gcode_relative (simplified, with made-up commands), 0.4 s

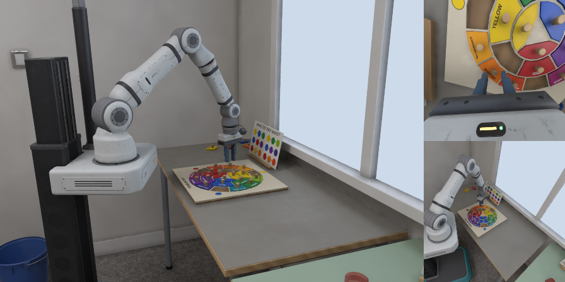R 463 363 57, 0 -1 -100, -70 -71 1, 30. Base. Camera 482 -1238 575, -6 96 -26, 100 6 -2

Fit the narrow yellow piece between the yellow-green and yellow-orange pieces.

G91 G1 X0.2 Y0.1 Z10.6
